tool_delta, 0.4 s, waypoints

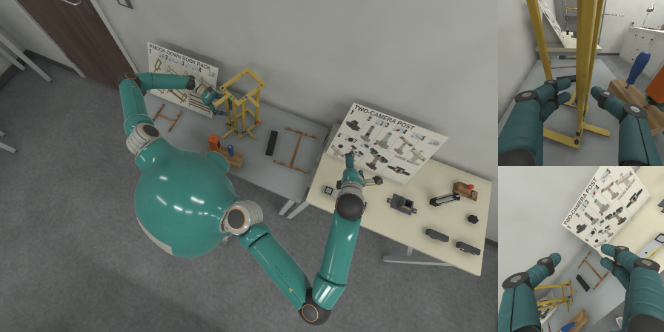R 369 801 288, 39 57 72, 40 60 -69, 59, tips 0 -39 145, 12 37 146, -12 37 147. L -105 1121 702, 81 25 -53, -55 0 -83, 29, tips 0 23 146, 12 -22 146, -12 -23 146. Base. Camera 1295, 1 94 33, 100 -1 0

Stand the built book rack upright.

R500500500500500500501t500501500i500500500m500500500 L500500500499500500485t500491500i500507500m500507500 B500500500
